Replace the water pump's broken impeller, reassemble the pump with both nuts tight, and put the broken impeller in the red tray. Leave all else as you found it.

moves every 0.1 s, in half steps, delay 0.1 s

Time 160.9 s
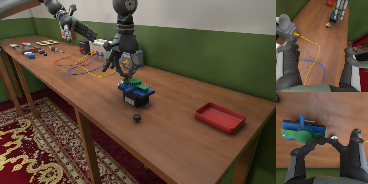C526 R485558409492600504412490546019t500480644i523587642m500518646r477584643e495458335 L429535481563560450444490418126t500576645i523426647m500426647r477426647e317506483

R499500498499398498500e470472531
R499502498501396497500
R499500498500398500500
R499500498500398500500e473482529
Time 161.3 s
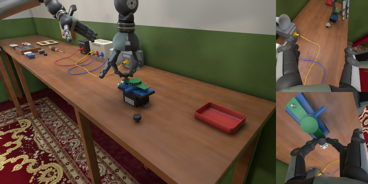C526 R485558409491600497404491472019t500480645i523588641m500517646r477584643e489452341 L429536481563560450444490418126t500576645i523426647m500426647r477426647e317506483

R497502499499398498500
R497502497499396498500e482492523
R497500497500398500500
R497502497500398500500e490496511
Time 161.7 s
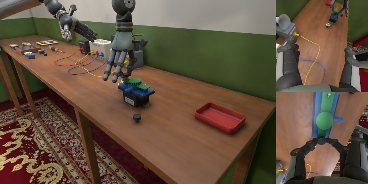C526 R485558409496600491452490413019t500480645i523588640m500517646r477584643e484449347 L429535481563560450444490418126t500576645i523426647m500426647r477426647e317506483

R497502497502396499500
R497502497500396500500e492494506
R497500497499398498500e493494503
R497502497499398498500e497494497
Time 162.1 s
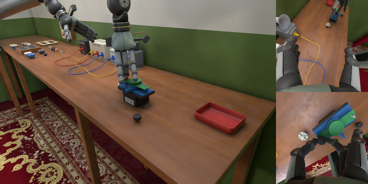C526 R485558409502600491527491404019t500480645i523588640m500517646r477584643e482447348 L429535481563560450444490418126t500576645i523426647m500426647r477426647e317506483

R497502497500400500500
R496500495500398500500e502492488
R496500495500396500500
R496502495500402500500t500509497m500486495r500504498
